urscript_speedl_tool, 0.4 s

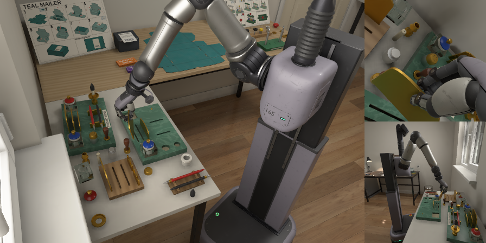R -152 714 836, 19 98 10, -96 21 -18, 0, tips 13 35 104, 19 45 105, 5 45 105, -8 36 46. Base. Camera 854, 4 65 76, 100 -6 0

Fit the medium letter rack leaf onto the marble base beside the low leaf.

speedl(in_tool([-0.057, -0.012, 0.080, 0.03, -0.16, -0.47]), a=5)
rq_move(255)
set_thumb([-0.003, 0.000, 0.000])
set_index([0.000, 0.000, 0.000])
set_middle([-0.002, -0.001, -0.003])
set_ring([0.000, 0.000, 0.000])
set_base([0.000, 0.000, 0.000])
